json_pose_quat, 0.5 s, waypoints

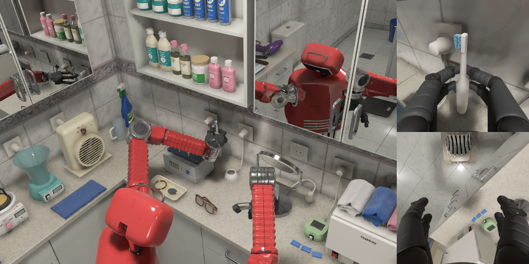R 470 35 269, 0 0 -100, 0 100 0, 126, tips 18 -74 147, 18 74 147, -18 74 147, -18 -74 147. L 429 769 160, 25 93 -28, 97 -26 0, 0, tips 18 6 145, 18 -4 146, -18 -18 146, -18 18 146. Camera 253 -789 1281, 4 82 -58, 99 -11 -8
{"right": {"position": [0.470, 0.035, 0.269], "rotation": [0.001, 0.000, -1.000, 0.000], "gripper": 0.126, "thumb": [0.018, -0.074, 0.147], "index": [0.018, 0.074, 0.147], "middle": [-0.018, 0.074, 0.147], "ring": [-0.018, -0.074, 0.147]}, "left": {"position": [0.429, 0.769, 0.160], "rotation": [0.367, -0.634, -0.486, -0.477], "gripper": 0.000, "thumb": [0.018, 0.006, 0.145], "index": [0.018, -0.004, 0.146], "middle": [-0.018, -0.018, 0.146], "ring": [-0.018, 0.018, 0.146]}}

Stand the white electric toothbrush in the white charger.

{"left": {"position": [0.459, 0.634, 0.197], "rotation": [0.345, -0.656, -0.456, -0.492], "thumb": [0.018, -0.008, 0.138], "index": [0.018, 0.017, 0.134], "middle": [-0.018, 0.004, 0.137], "ring": [-0.018, -0.004, 0.136]}}
